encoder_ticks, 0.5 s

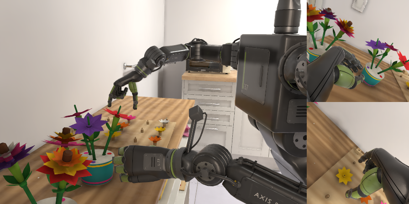R joints 90 74 -92 123 -125 58 -120, 480 -285 150, 10 8 -99, 99 0 10, 55, tips 15 -1 125, 15 95 126, 6 44 74, -10 40 66, -21 39 59. L joints -4 45 -12 127 43 -28 69, 448 140 130, 30 -87 -40, -95 -25 -16, 11, tips 15 -34 124, 21 -60 125, 4 -60 125, -12 -60 122, -28 -62 109. Torso joints 466. Base. Camera 442 786 419, -7 -97 -23, -100 7 1
3068,2895,1000,3443,629,2710,681,55,15,-1,125,15,95,126,6,44,74,-10,40,66,-21,39,59,2007,2558,1910,3494,2540,1733,2830,11,15,-34,124,21,-60,125,4,-60,125,-12,-60,122,-28,-62,109,466,0,0,2048

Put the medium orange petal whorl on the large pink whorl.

3005,2958,969,3267,781,2558,343,56,15,-2,125,15,95,126,6,44,74,-10,40,66,-21,39,59,2008,2557,1910,3493,2540,1732,2830,11,15,-34,124,21,-59,126,4,-60,125,-13,-60,122,-28,-62,109,466,0,0,2048
